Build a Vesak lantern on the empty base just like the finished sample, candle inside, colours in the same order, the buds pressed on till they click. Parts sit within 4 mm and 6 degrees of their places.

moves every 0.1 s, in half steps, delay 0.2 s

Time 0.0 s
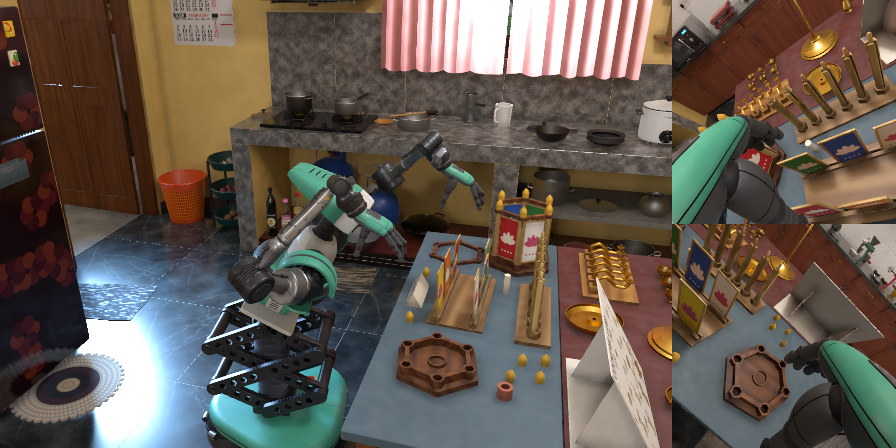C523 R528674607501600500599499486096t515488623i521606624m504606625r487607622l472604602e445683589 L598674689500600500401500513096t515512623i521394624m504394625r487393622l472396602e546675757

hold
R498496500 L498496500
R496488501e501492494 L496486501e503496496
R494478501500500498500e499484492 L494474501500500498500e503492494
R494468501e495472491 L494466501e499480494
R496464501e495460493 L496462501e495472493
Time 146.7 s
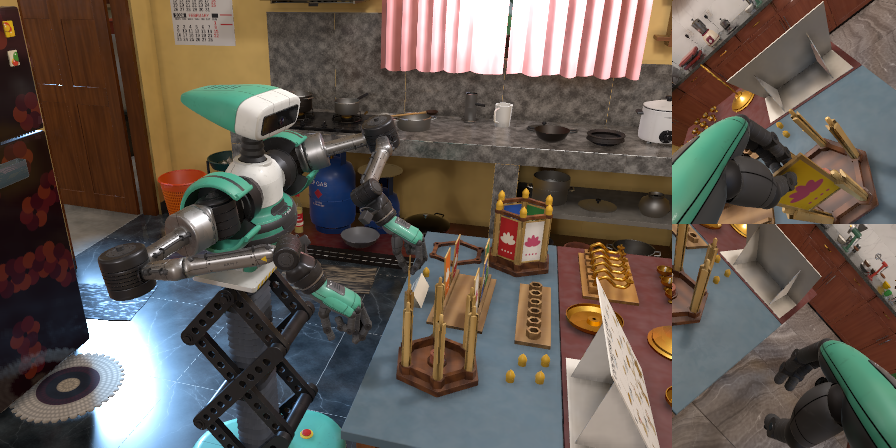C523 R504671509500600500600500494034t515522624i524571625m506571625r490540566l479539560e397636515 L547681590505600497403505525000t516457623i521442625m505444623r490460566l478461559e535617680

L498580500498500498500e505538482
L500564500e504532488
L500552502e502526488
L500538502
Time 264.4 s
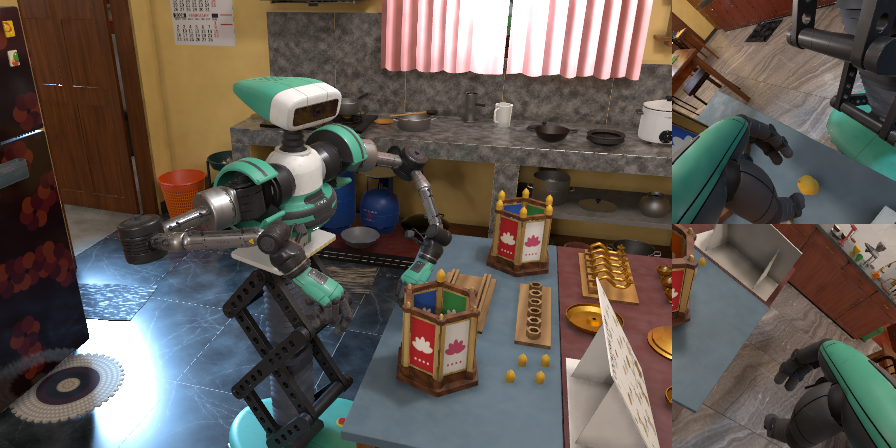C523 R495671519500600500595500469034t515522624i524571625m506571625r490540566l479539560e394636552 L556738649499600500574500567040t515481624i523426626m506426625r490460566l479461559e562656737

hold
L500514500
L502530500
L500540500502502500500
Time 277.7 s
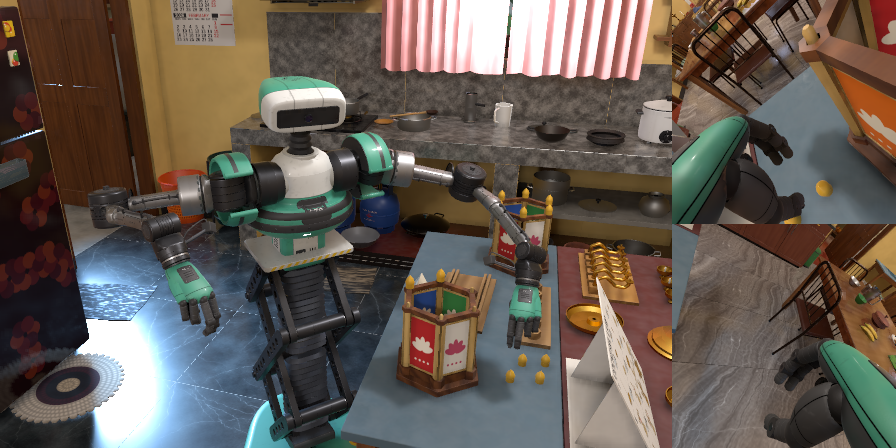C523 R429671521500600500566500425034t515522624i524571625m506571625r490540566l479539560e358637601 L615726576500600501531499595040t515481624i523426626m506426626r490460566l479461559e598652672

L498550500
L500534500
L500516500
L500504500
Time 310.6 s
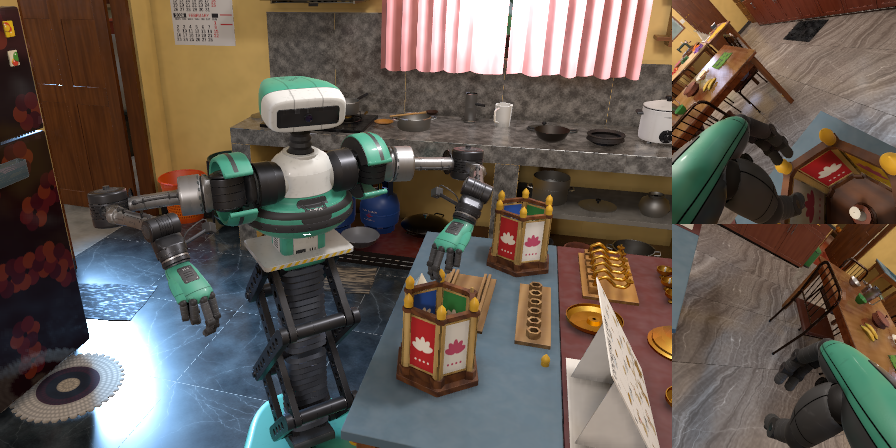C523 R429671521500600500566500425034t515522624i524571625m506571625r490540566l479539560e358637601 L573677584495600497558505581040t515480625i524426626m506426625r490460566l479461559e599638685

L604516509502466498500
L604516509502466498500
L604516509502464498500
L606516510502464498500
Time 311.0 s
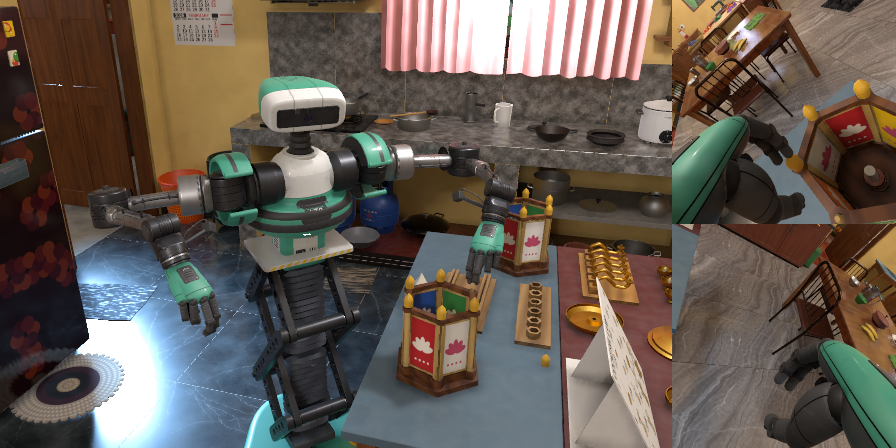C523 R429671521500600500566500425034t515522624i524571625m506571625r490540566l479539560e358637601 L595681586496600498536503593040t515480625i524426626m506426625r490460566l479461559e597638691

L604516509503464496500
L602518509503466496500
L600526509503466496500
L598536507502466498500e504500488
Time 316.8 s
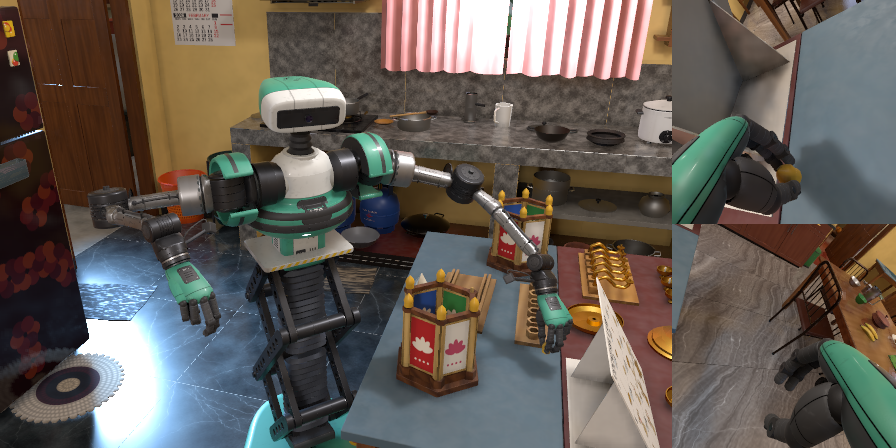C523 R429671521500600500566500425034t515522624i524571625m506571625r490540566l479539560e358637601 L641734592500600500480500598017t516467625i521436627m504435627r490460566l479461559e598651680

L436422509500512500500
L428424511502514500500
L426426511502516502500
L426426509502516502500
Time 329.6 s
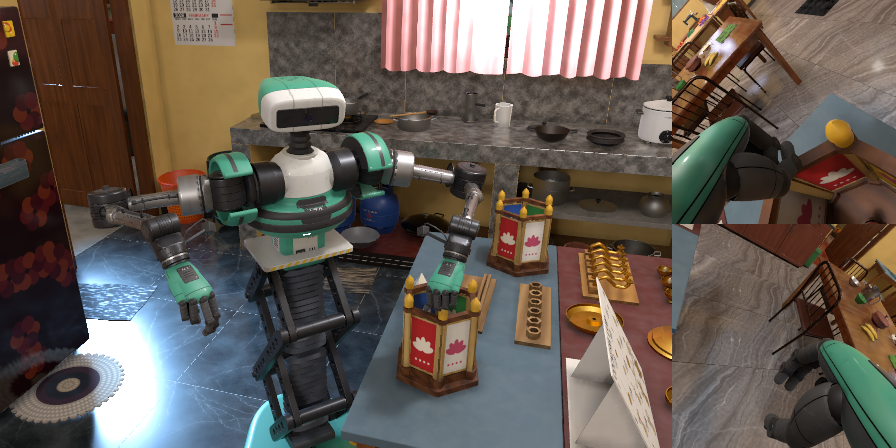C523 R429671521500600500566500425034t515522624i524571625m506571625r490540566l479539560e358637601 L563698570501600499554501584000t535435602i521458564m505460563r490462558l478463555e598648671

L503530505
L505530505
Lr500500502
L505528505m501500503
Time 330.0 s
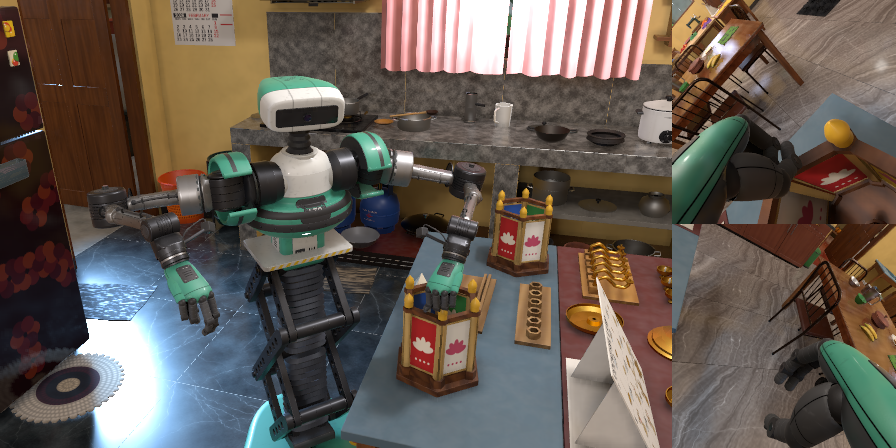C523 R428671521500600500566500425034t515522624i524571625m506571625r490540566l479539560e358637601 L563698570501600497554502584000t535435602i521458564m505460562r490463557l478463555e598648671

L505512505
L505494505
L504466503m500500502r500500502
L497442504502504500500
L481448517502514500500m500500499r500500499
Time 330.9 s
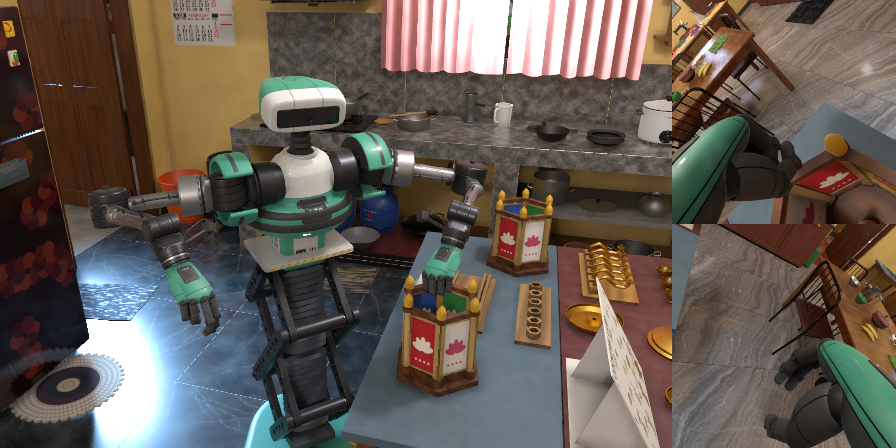C523 R429671521500600500566500425034t515522624i524571625m506571625r490540566l479539560e358637601 L559688575501600500563499577000t535435602i521458564m506460564r490463559l478463555e599646672

L460504540502532500500
L467516533500526500500
L474530522500518502500e500500502
L486536512e500504502
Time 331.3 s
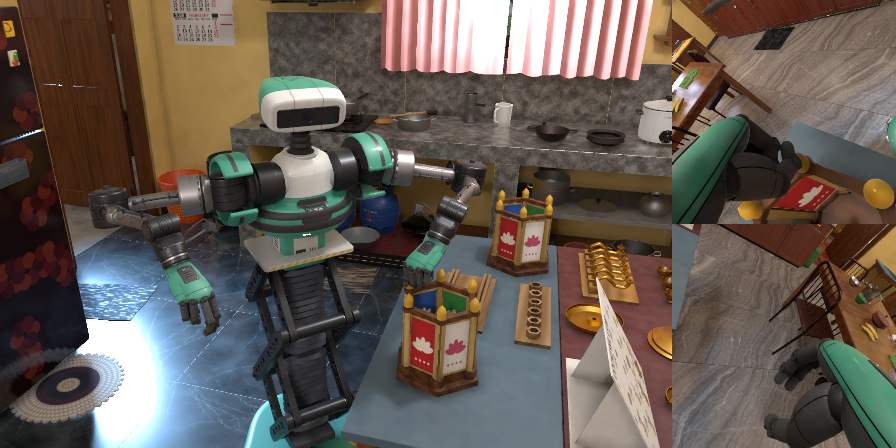C523 R429671521500600500566500425034t515522624i524571625m506572625r490540566l479539560e358637601 L550689584501600500580499560000t535435602i521458564m506460564r490463559l478463555e599646674

L497534504
L500530500
L500522500
L500520500
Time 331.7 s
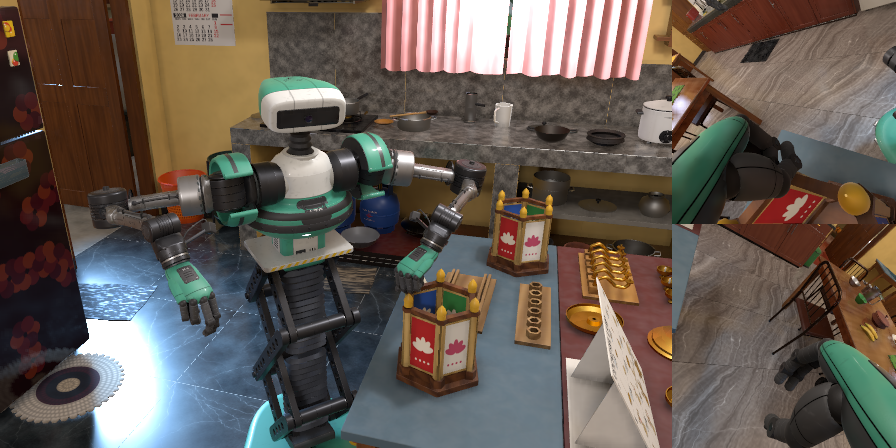C523 R429671521500600500566500425034t515522624i524571625m506571625r490540566l479539560e358637601 L547696586500600500583500556000t535435602i521458564m506460564r490463559l478463555e599648674

L500522502
L502528502
L504532501
L506534501
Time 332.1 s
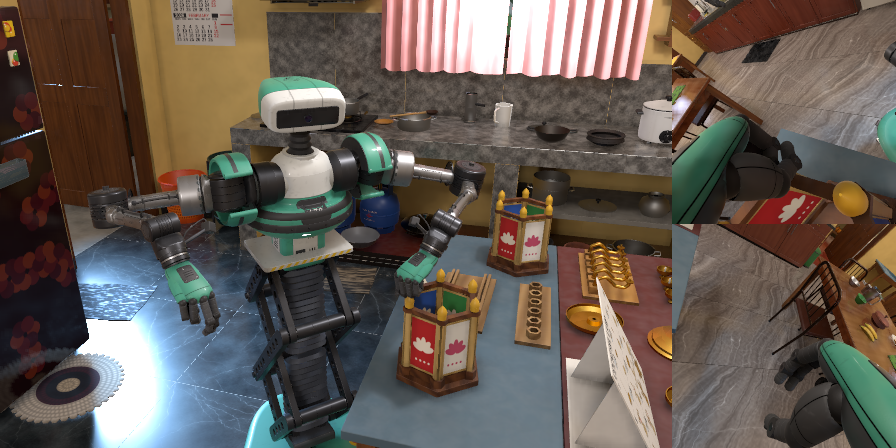C523 R429671521500600500566500425034t515522624i524571625m506571625r490540566l479539560e358637601 L546698586500600498583501556000t535435602i521458564m506460563r490463558l478463555e598648674

Lm500499502r499499502
hold
Lm500499503
L506530503m500500504
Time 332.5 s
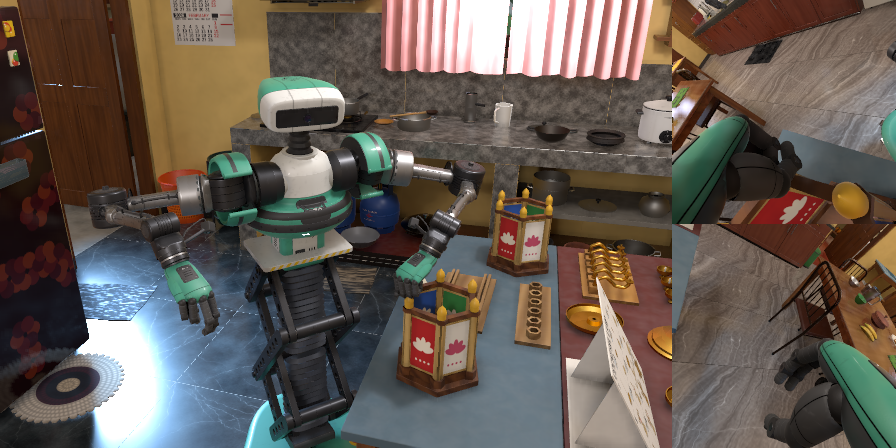C523 R428671522500600500566500425034t515522624i524571625m506571625r490540566l479539560e358637601 L546698585500600496583502556000t535435602i521458564m505460562r490462557l478463555e598648675

L505514505r500499503
L506496503
L506468501508502499500m500500503
L503444505504504499500
L504448525502512500500m500500499r500501499
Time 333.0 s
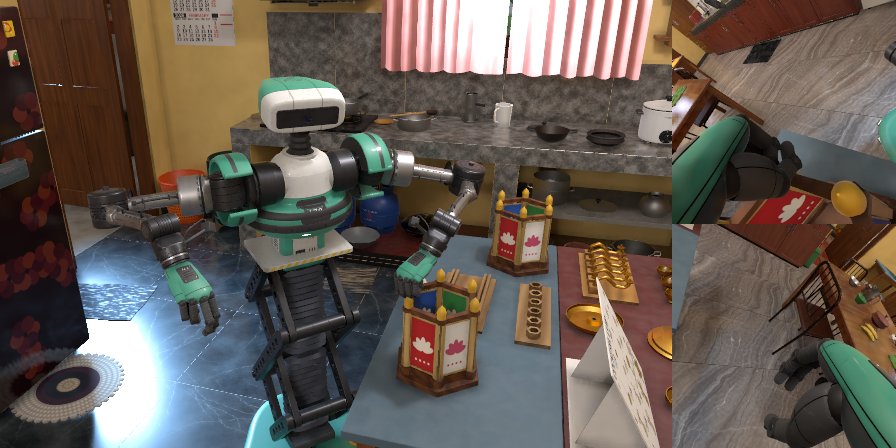C523 R429671521500600500566500425034t515522624i524571625m506571625r490540566l479539560e358637601 L547697586500600499583500555000t535435602i521458564m505460565r490462560l478463555e599648674

L511470548502524500500m500500498
L517488559500532500500
L519498563500534500500r500500499
L519500563502534500500
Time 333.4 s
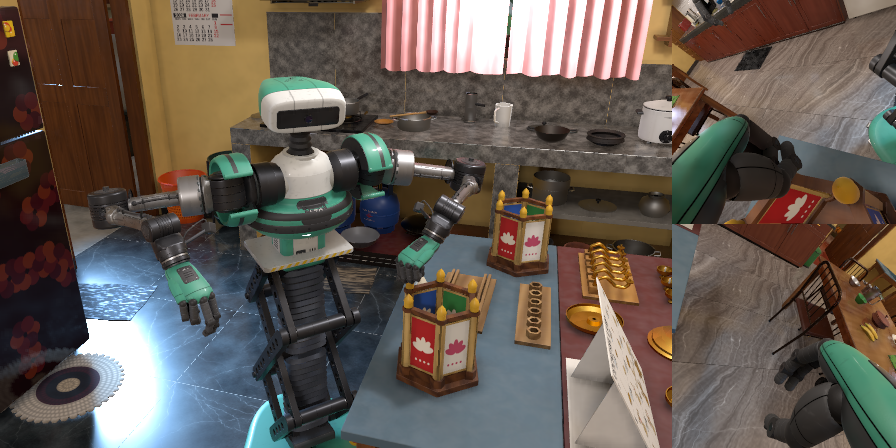C523 R429671521500600500566500425034t515522624i524571625m506571625r490540566l479539560e358637601 L549688592501600500589499545000t535435602i521458564m505460565r490462559l478463555e599645680

L517504559502532500500
L513518548502526500500
L509530534502518500500
L506536517502510500500
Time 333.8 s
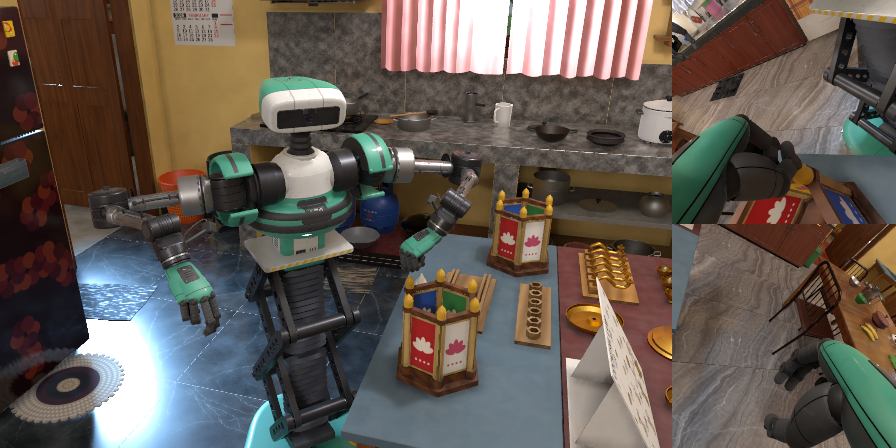C523 R429671521500600500566500425034t515522624i524571625m506571625r490540566l479539560e358637601 L552689605501600500597500523000t535435602i521458564m505460564r490462559l478463555e598642688

L503536507
L500530500
L500522500
L500520500
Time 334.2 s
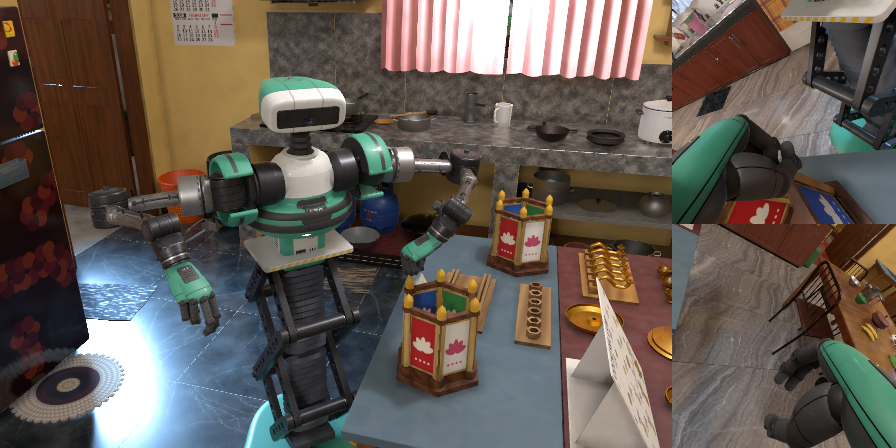C523 R429671521500600500566500425034t515522624i524571625m506571625r490540566l479539560e358637601 L553696609500600501599500516000t535435602i521458564m505460564r490462559l478463555e598643688

L500522502
L502530502
L504534501
L506534501
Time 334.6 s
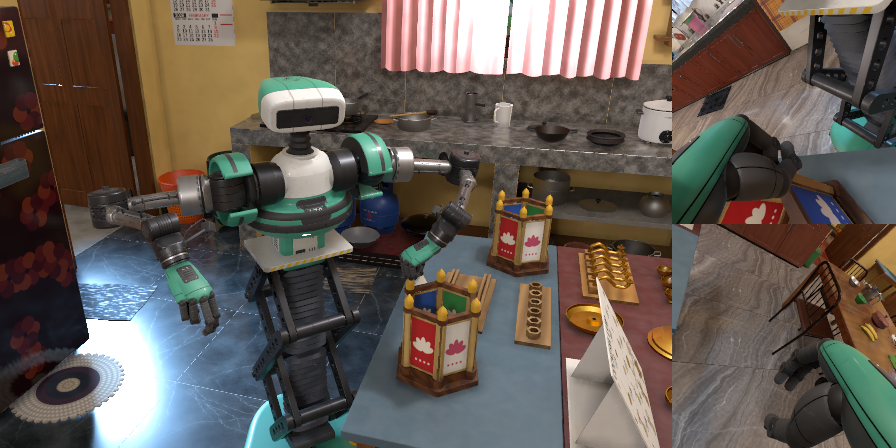C523 R429671521500600500566500425034t515522624i524571625m506572625r490540566l479539560e358637601 L552698608500600499599500516000t535435602i521458564m505460563r490462558l478463555e598644689

Lr499500502
Lm501500503
Lr499500503
L506530501
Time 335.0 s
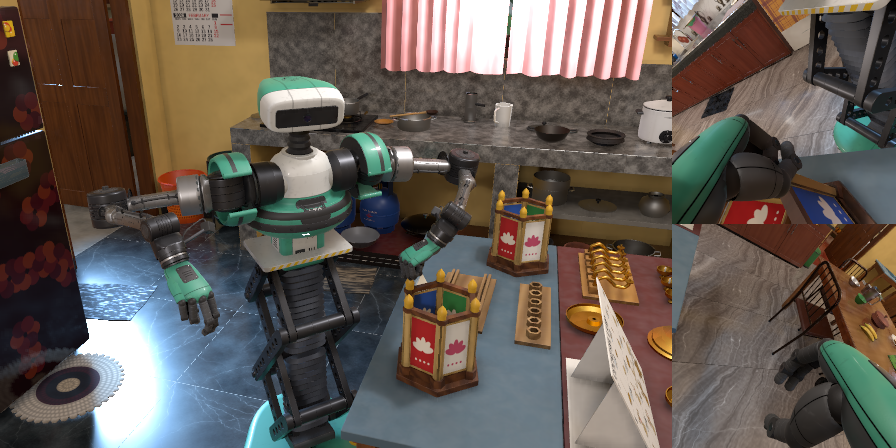C523 R428671521500600500566500425034t515522624i524571625m506571625r490540566l479539560e358637601 L552698608499600497599501516000t535435602i521458564m505460562r490463557l478463555e598644689

L506516501m501499504
L506496501r499499503
L506470501
L510446501m500500501
L532450515502494498500m499501499r500500499
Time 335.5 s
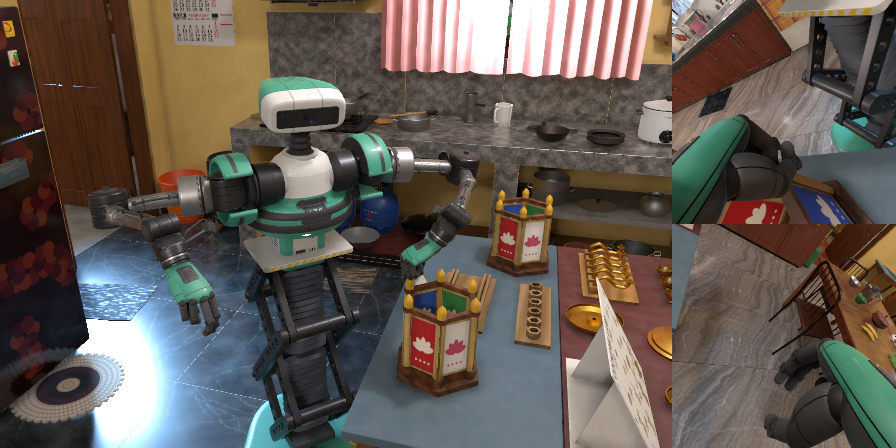C523 R429671521500600500566500425034t515522624i524571625m506572625r490540566l479539560e358637601 L553696608500600500599500516000t535435602i521458564m506459566r489462560l478463555e598643689

L559470527500488498500m499501498
L580488534500484500500
L584500533500484500500m500500499r501500499
L569516526502488500500
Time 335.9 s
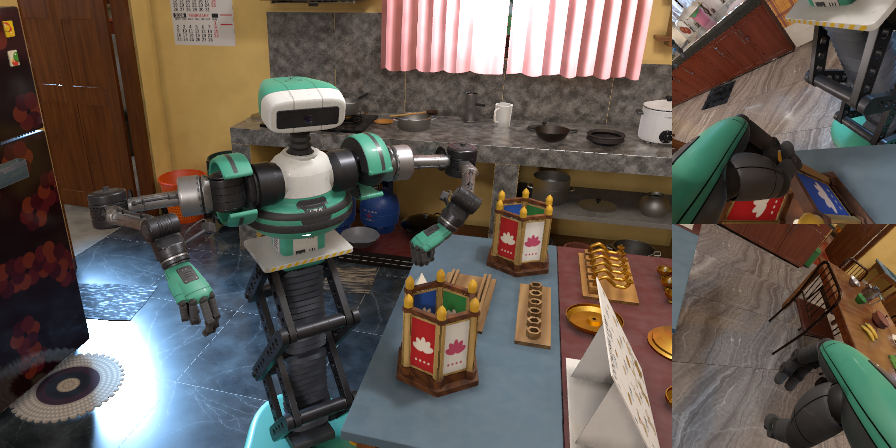C523 R429671521500600500566500425034t515522624i524571625m506571625r490540566l479539560e358637601 L564688613501600500597499524000t535435602i521458564m505460564r490462560l478463555e596638698

L546532519502492500500r500500499
L521536507
L506534501
L500528500
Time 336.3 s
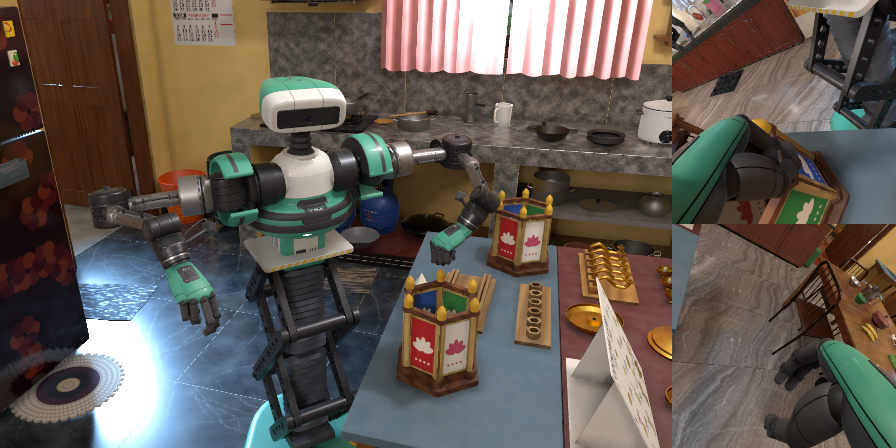C523 R429671521500600500566500425034t515522624i524571625m506571625r490540566l479539560e358637601 L574693618500600500595500530000t535435602i521458564m505460564r490462559l478463555e594635703

L500522502
L500520500
L500522500
L502530500
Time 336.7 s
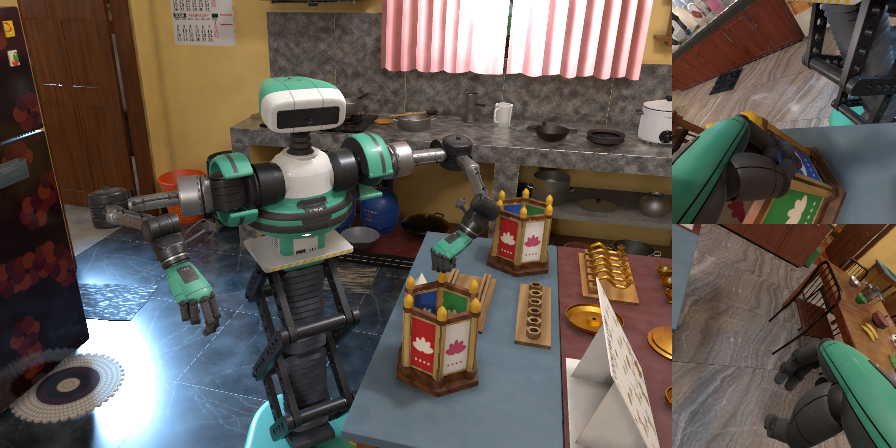C523 R429671521500600500566500425034t515522624i524571625m506571625r490540566l479539560e358637601 L574697618500600500595500530000t535435602i521458564m505460563r490462558l478463555e594636702

L504534503r500500501
L506534503
L506534503
Lm501499503r500500502
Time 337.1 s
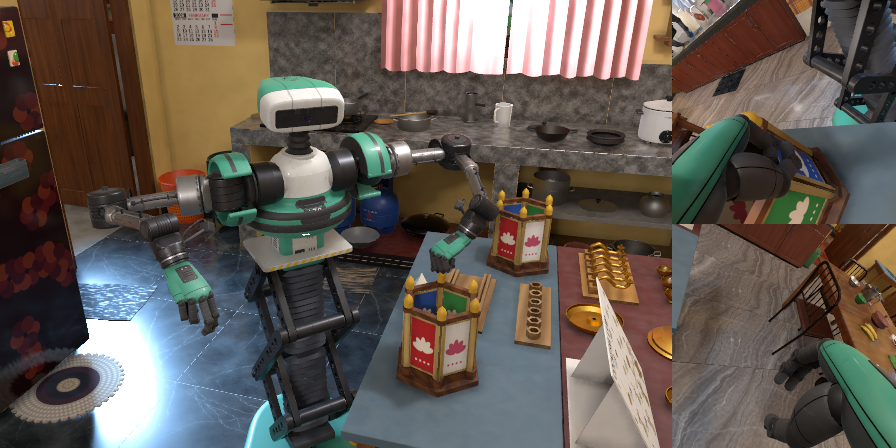C523 R428671521500600500566500425034t515522624i524571625m506571625r490540566l479539560e358637601 L574698617500600497595501530000t535435602i521458564m505460562r490463557l478463555e594635703

Lr500500503
L506530503m501499504
L506516503
L506498503m500500504r499499503
L504470501
L502442498
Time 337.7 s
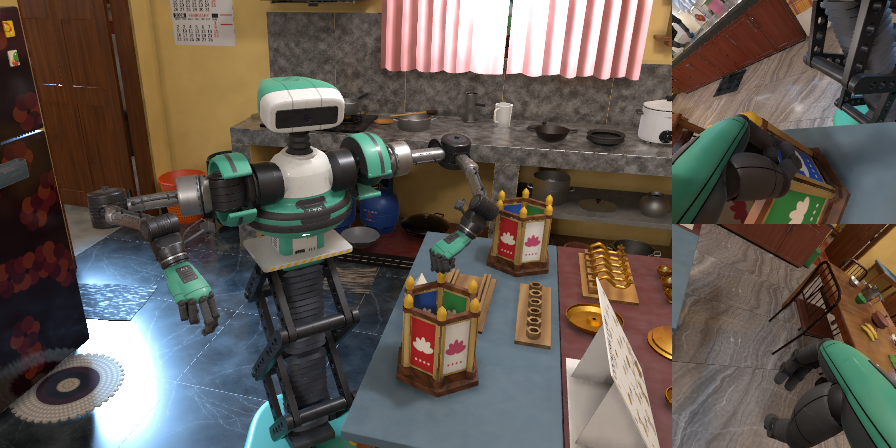C523 R428671521500600500566500425034t515522624i524571625m506571625r490540566l479539560e358637601 L574698618500600498595501530000t535435602i521458564m506459564r491463559l478463555e594635703

L497428495502496498500m500500499r500500499
L493432493502492498500m500500498
L492458487500488500500
L491484480500484502500r500500499
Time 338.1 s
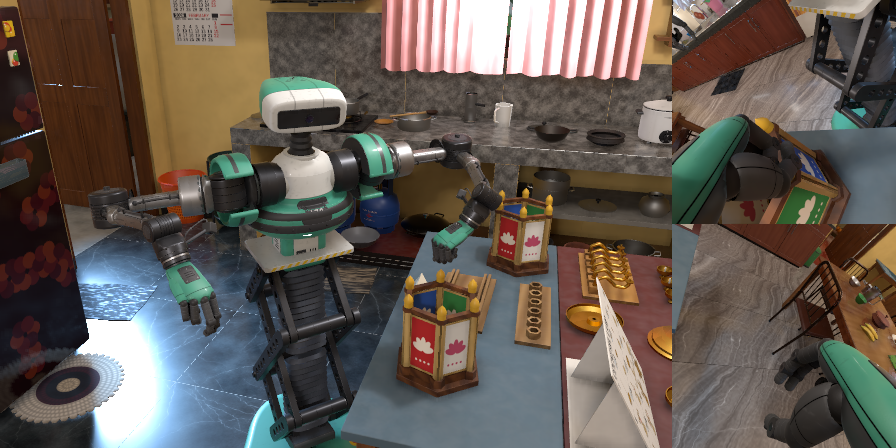C523 R429671521500600500566500425034t515522624i524571625m506571625r490540566l479539560e358637601 L574686617501600500595499532000t535435602i521458564m506460566r490462560l478463555e594634703

L493498481502484502500
L494500487500488500500
L497500493
L498500500500498500500
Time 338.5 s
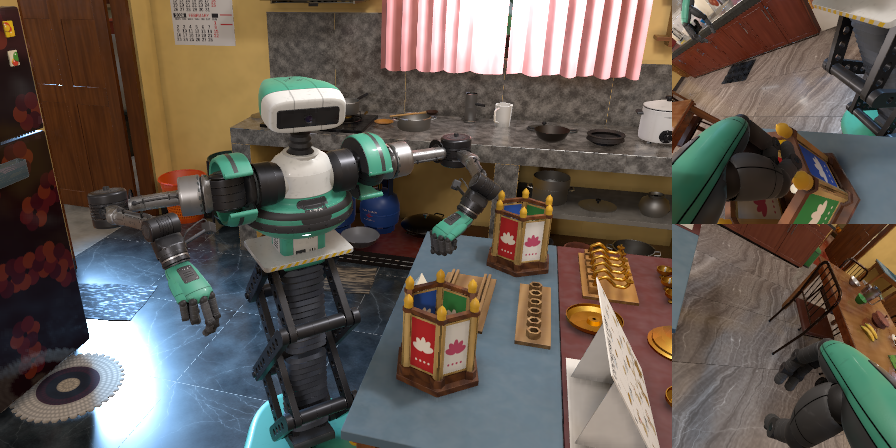C523 R429671521500600500566500425034t515522624i524571625m506571625r490540566l479539560e358637601 L572682613500600501591500541000t535435602i521458564m506460564r490462559l478463555e594634702

L500500500
hold
hold
hold
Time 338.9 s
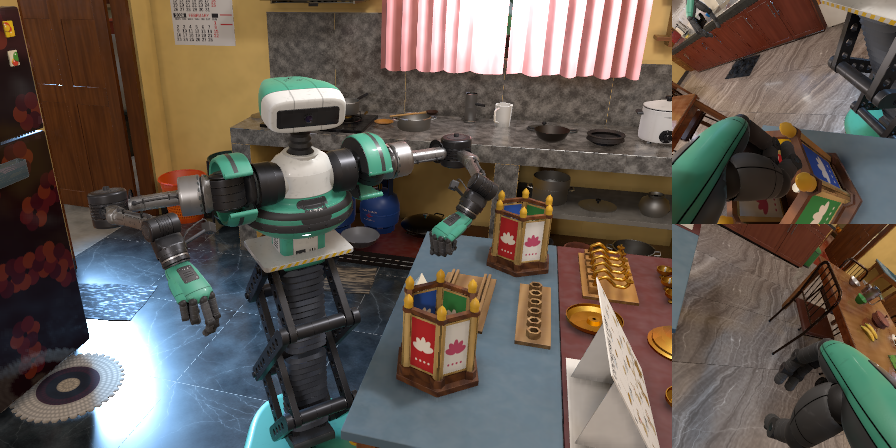C523 R429671521500600500566500425034t515522624i524571625m506571625r490540566l479539560e358637601 L572682613500600501590500543000t535435602i521458564m506460564r490462559l478463555e594634702

Lt500501501i500502503
Lt499513511i499506524m499502512
Lt497538523i501488552m499490541r500500502l500500501
Lt487561521i504450557m500459556r500499504l501500501
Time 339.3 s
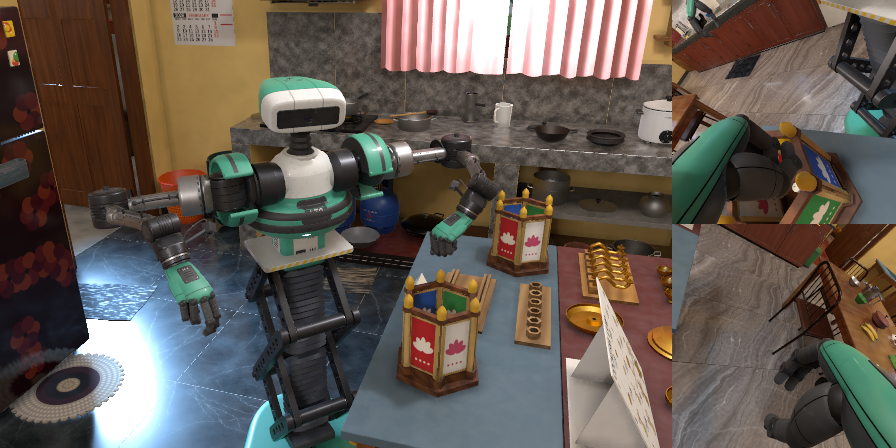C523 R429671521500600500566500425034t515522624i524571625m506571625r490540566l479539560e358637601 L572682613500600501590500543000t535438605i520462570m505461567r490462559l478463555e594634702

Lt487555511i506432536m501435545r500498506l501499504
Lt487541499i502451508m501445520
Lt490521496m501470503
Li499493498m501490499r500499501
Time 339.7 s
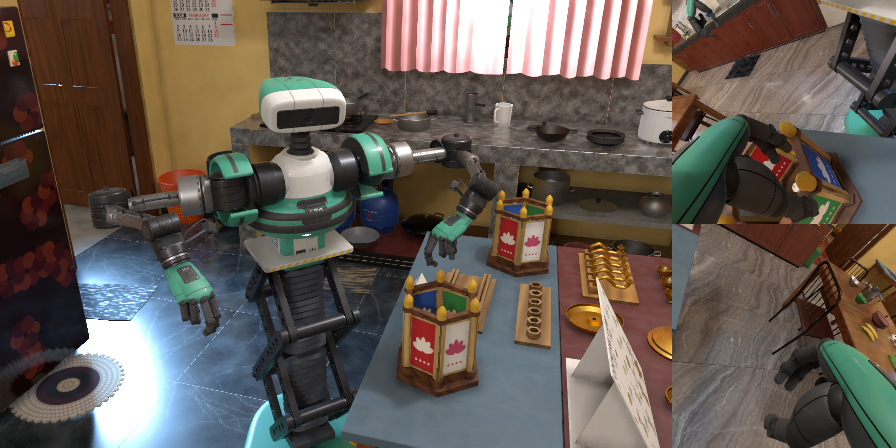C523 R429671521500600500566500425034t515522624i524571625m506571625r490540566l479539560e358637601 L572682613500600501590500543085t522502626i525401626m506404626r490461565l479462558e594634702

Li500493498l500499501
Lr500500501
hold
hold
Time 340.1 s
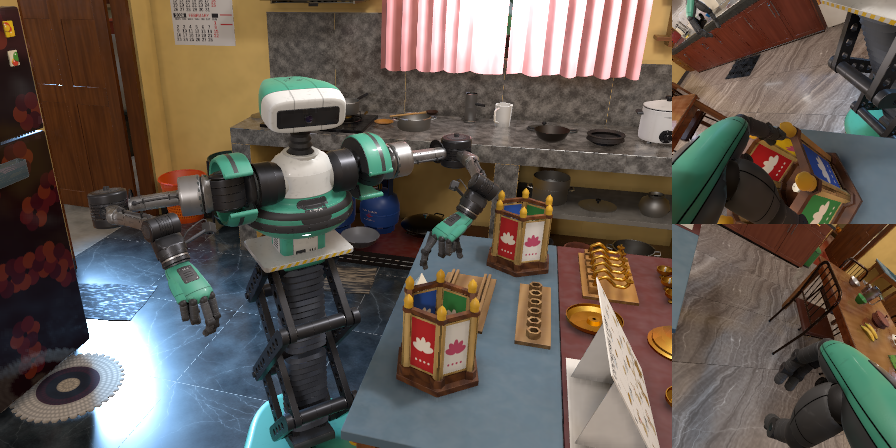C523 R429671521500600500566500425034t515522624i524571625m506571625r490540566l479539560e358637601 L572682613500600501590500543096t515512623i524395625m507394625r490460566l478461559e594634702

Lt500491501i500506501m500506500
Lt500485501i500512501m500512500
Lt500486500i500512500m500513500
Lt500488500i500511500m500513500
Lt500488500i500512500m500512500
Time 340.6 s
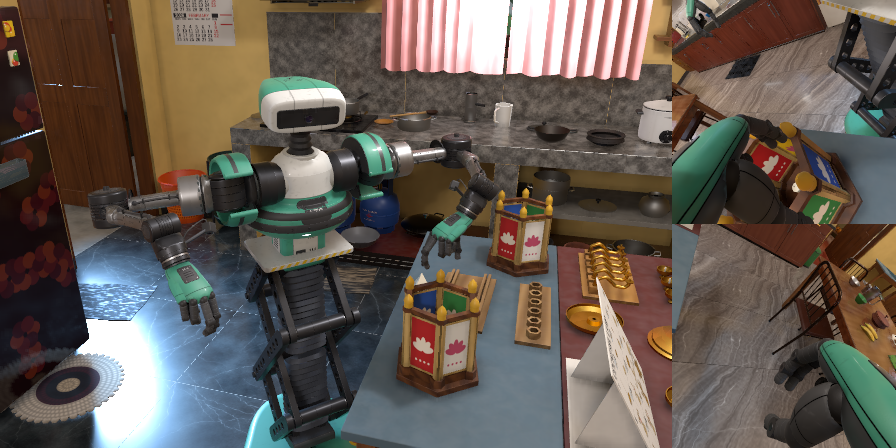C523 R429671521500600500566500425034t515522624i524571625m506571625r490540566l479539560e358637601 L572682613500600501590500543078t515498624i524406625m507405625r490460566l478461560e594634702

Lt500486500i500513500m500512500
Lt500489500i500512500m500512500
Lt500497500i500505500m500505500
L500500500t500498500i500505500m500505500
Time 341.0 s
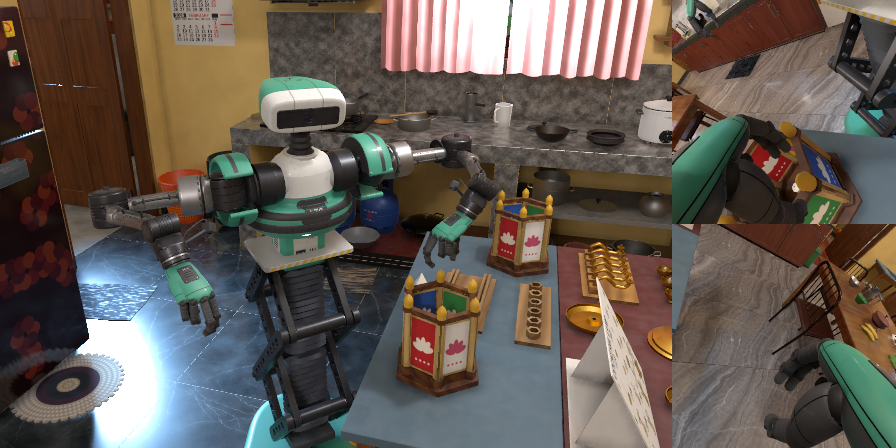C523 R429671521500600500566500425034t515522624i524571625m506571625r490540566l479539560e358637601 L572682613500600501590500543048t515484624i524421625m507420625r490460566l478461560e594634702

Lt500501500i500501500m500501500
Lt500495500i500503500m500503500r500500499l501500499
Lt500501500i500501500m499500500r500499500l501500500
Lt500495500i500504500m500503500r500500499
Lt499500500i500501500m500501500r500500501
Li500499500
Lt500501500i500498500
Li500499500
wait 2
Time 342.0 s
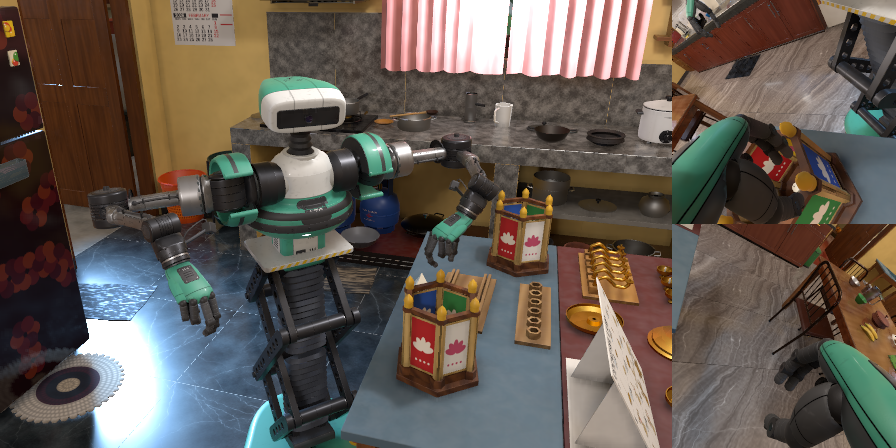C523 R429671521500600500566500425034t515522624i524571625m506571625r490540566l479539560e358637601 L572683613500600501590500543040t515481624i524426625m506426625r490460567l479461560e594634702

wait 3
L498508500
L498522500500498500500
L496534499
L498540500498498500500
L498538500
L500532500
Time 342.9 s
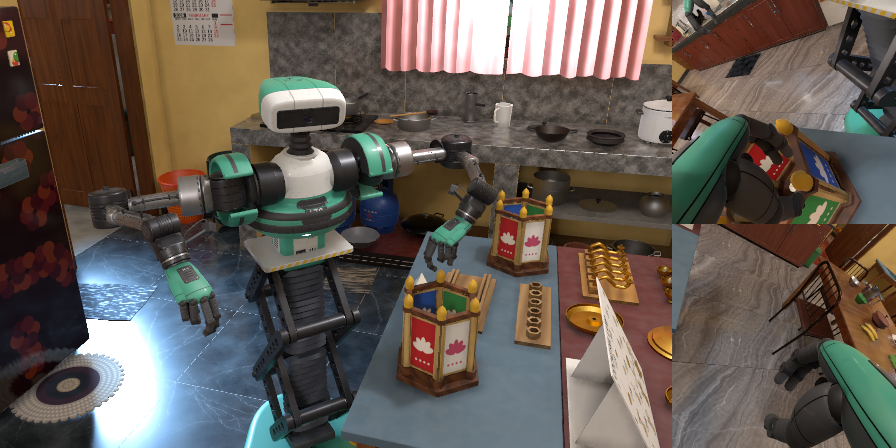C523 R429671521500600500566500425034t515522624i524571625m506571625r490540566l479539560e358637601 L572688613500600501590500544040t515481624i524426625m506426625r490460567l479461560e594635702

L500520500
hold
hold
hold
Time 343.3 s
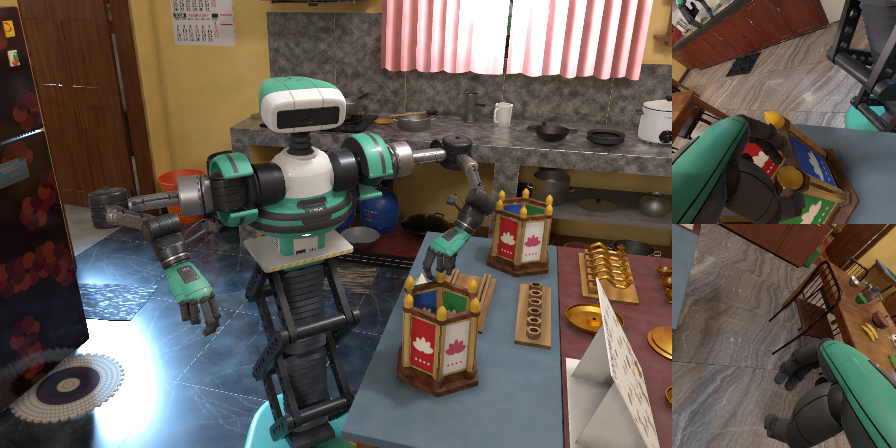C523 R429671521500600500566500425034t515522624i524571625m506571625r490540566l479539560e358637601 L572694613500600500590500544040t515481624i524426625m506426625r490460567l479461560e594635702

L500500500t501492500i498503500m498503501
hold
Lt501492500m498503501
Lt501492500i499503501m499503501
Lm499503501
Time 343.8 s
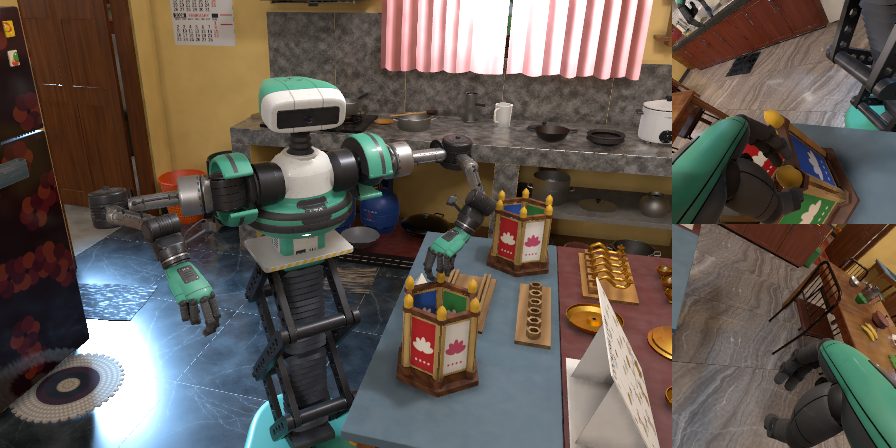C523 R429671521500600500566500425034t515522624i524571625m506571625r490540566l479539560e358637601 L572694613500600500590500544030t516473624i522428625m504428626r490460567l479461560e594635702

Lt500496500i500503500m500504500
Li500504500m500505499
Li500504500m500505499
Lt499498499i500504500m500505499
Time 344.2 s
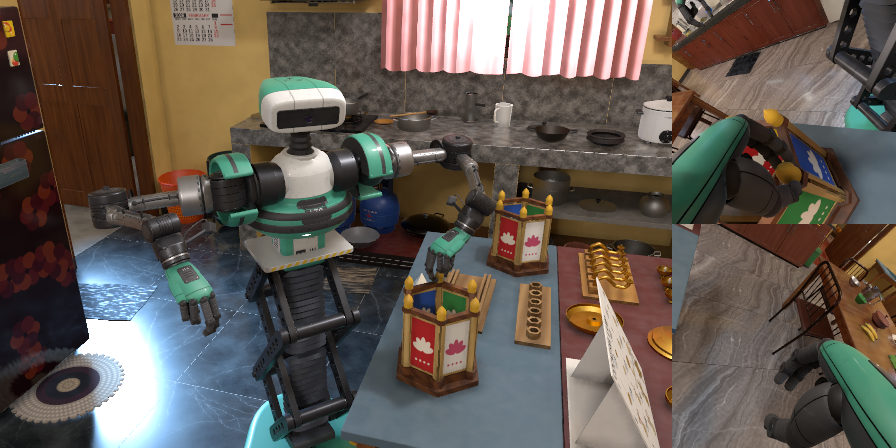C523 R429671521500600500566500425034t515522624i524571625m506571625r490540566l479539560e358637601 L572694613500600500590500544021t517468625i521432626m504433626r490460567l479461560e594635702

Lt499497499i500505499m500505499
Li500506499m500505499
Lt499494499i499506499
Lt499493498
Lt499491498i499504499
L500494500t499490498
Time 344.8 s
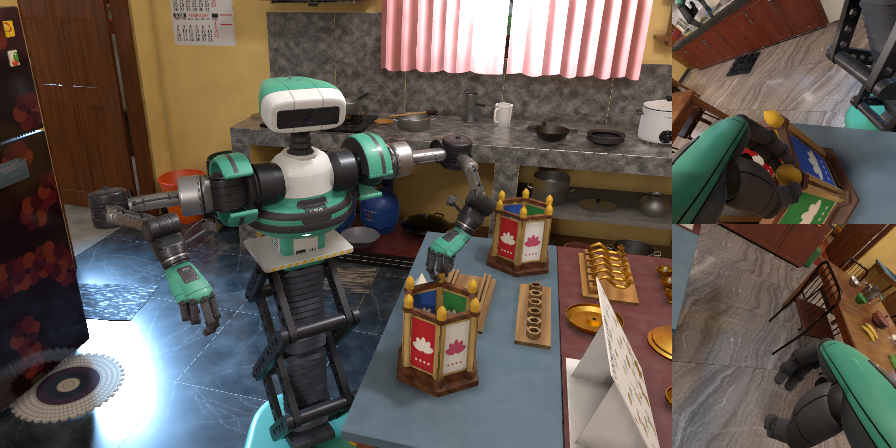C523 R429671521500600500566500425034t515522624i524571625m506571625r490540566l479539560e358637601 L572694613500600500590500544017t516469625i521437626m503437626r490460567l479461560e594635702

L500490500502500498500t499489498m501503499
hold
hold
hold
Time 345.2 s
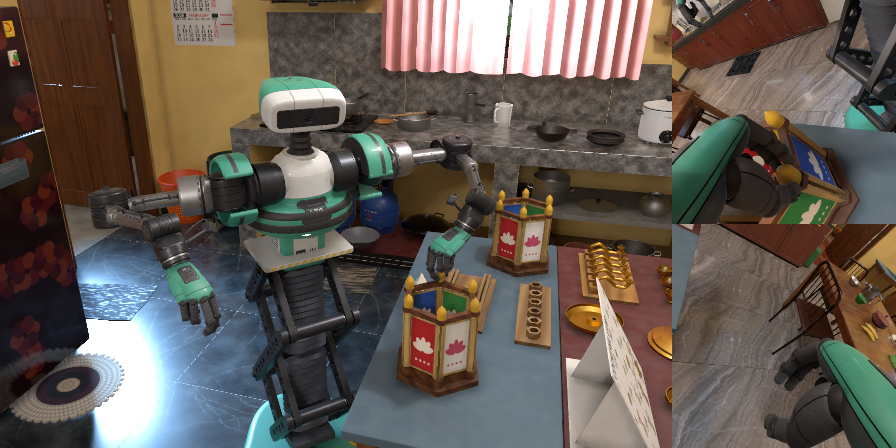C523 R429671521500600500566500425034t515522624i524571625m506571625r490540566l479539560e358637601 L572693613501600501590499544017t515468625i521436626m504436627r490460567l479461560e594635702

L500500502498500502500
L500504502
hold
hold
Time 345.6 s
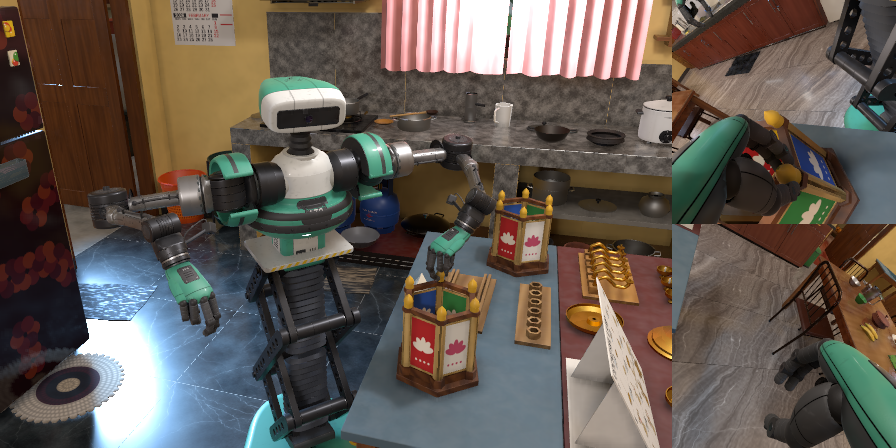C523 R429671521500600500566500425034t515522624i524571625m506571625r490540566l479539560e358637601 L572693613500600500590500544017t515468625i521436626m504436627r490460567l479461560e594635703

hold
L500500500t499500499i500502499m500502499
Lt500499500i500501500m500501500
L500500500t500501500i500499500m500499500
Lt500501500i500498500m500498500
L500500500t500501500i499497500m500497500
Lt500502500i499497500m500497500
